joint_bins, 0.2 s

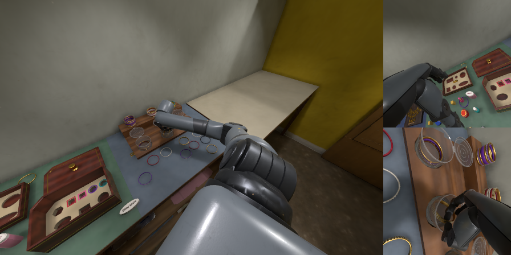R joints 17 56 -21 91 39 -72 -6, 568 -474 47, -22 -46 -86, 90 25 -36, 0, tips 17 36 107, 25 54 109, 6 45 63, -14 43 56. L joints 104 100 -86 108 -86 66 -148, 537 273 383, 0 0 -100, -100 0 0, 96, tips 17 13 122, 29 -106 123, 6 -107 125, -18 -107 121. Torso joints 656. Base. Head -54 43. Camera 99 -67 630, 43 -59 -68, -81 -59 0

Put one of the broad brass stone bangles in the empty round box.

128 128 128 128 128 128 128 3 128 125 128 128 131 128 128 128 129 128 128 129 128 128 128 128 128 128 128 255 128 128 128 128 128 128 128 128 128 128 128 128 128 128 128 128 128 128
